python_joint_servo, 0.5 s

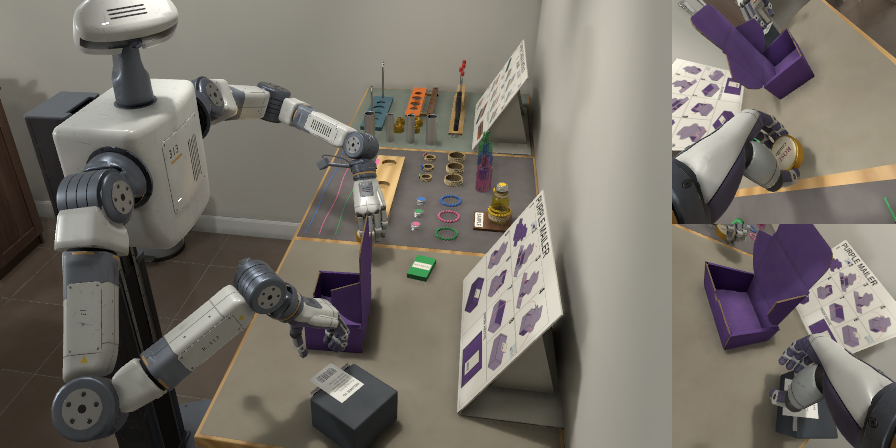R joints 12 46 -20 130 52 -76 1, 428 -185 929, 0 0 -100, 73 68 0, 40, tips 15 19 125, 21 74 125, 4 74 126, -13 75 122, -27 77 109. L joints 26 69 -42 108 94 -55 -55, 447 287 884, 8 3 -100, -25 97 1, 52, tips 15 -14 124, 21 -81 126, 4 -82 126, -13 -76 122, -27 -78 109. Torso joints 741. Base. Camera 674 -1061 1765, -19 83 -53, 98 20 -3
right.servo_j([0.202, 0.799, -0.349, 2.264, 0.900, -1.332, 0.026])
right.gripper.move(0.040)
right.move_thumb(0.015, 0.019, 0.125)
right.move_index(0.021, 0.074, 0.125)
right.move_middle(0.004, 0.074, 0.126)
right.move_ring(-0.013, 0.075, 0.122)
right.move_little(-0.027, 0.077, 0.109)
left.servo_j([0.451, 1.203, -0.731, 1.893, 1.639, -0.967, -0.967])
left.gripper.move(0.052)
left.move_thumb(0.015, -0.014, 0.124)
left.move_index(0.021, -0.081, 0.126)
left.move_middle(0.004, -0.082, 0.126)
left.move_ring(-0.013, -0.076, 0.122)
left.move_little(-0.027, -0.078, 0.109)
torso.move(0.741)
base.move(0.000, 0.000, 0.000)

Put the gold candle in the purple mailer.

right.servo_j([0.204, 0.798, -0.350, 2.261, 0.900, -1.332, 0.025])
right.move_index(0.021, 0.075, 0.125)
right.move_ring(-0.013, 0.074, 0.122)
right.move_little(-0.028, 0.076, 0.109)
left.servo_j([0.439, 1.254, -0.742, 2.254, 1.374, -0.932, -0.373])
left.gripper.move(0.038)
left.move_thumb(0.015, -0.027, 0.122)
left.move_index(0.021, -0.074, 0.126)
left.move_middle(0.004, -0.077, 0.125)
